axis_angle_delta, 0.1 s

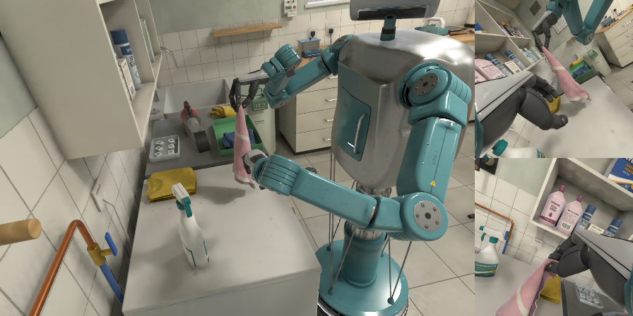R 491 -29 1203, 44 30 -85, 90 -10 43, 0, tips 13 41 124, 21 47 125, 5 49 126. L 478 188 1083, 4 -43 -90, -28 86 -42, 43, tips 16 -18 124, 21 -76 125, 4 -76 125. Base. Camera 562 820 1555, -5 -84 -53, -99 12 -10

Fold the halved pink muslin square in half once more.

right position: 0.0 0.0 0.0; rotation: -0.98 0.10 -0.16 0.1; thumb: 0.6 3.0 -1.6; index: -0.3 -2.1 -1.1; middle: 0.0 -1.3 -0.7
left position: -0.4 0.5 -0.6; rotation: -0.14 0.41 0.90 8.3; thumb: 0.0 0.0 0.0; index: 0.0 -0.1 -0.1; middle: 0.0 0.0 0.0
